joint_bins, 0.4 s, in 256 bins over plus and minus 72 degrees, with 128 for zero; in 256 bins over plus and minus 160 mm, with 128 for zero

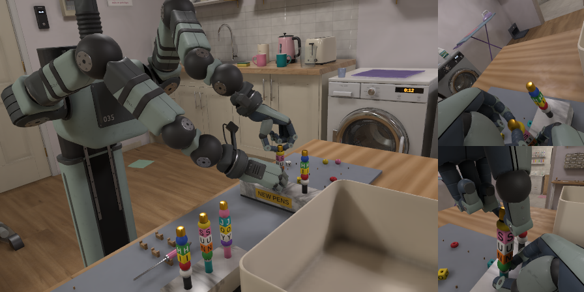R joints 117 -12 13 79 -24 13 32, 605 106 66, -6 74 -67, 100 8 1, 2, tips 14 28 105, 13 48 106, 6 37 57, -8 35 50. L joints 137 -14 24 84 47 -22 59, 607 107 140, 22 -14 -97, -53 -85 0, 4, tips 14 -27 91, 15 -50 92, 5 -36 62, -8 -34 55. Torso joints 642. Base. Camera 1003 -509 410, -65 69 -32, 74 67 -8

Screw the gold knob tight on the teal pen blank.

128 128 128 128 128 128 128 0 128 128 128 128 129 129 128 128 127 128 128 127 128 128 128 128 128 128 128 0 129 125 125 129 132 125 128 128 125 128 129 126 128 128 128 128
